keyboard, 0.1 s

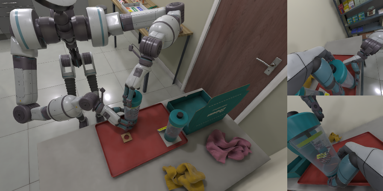R -6 785 525, 81 49 32, 37 -1 -93, 71, tips 22 9 153, 29 100 155, 6 100 155. L 1 597 539, -1 100 1, 40 -1 92, 109, tips 21 7 154, 30 -123 154, 6 -123 155. Base. Camera 824, 7 74 67, 100 -9 0

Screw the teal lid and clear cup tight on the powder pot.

R> x15 L> s1 q7
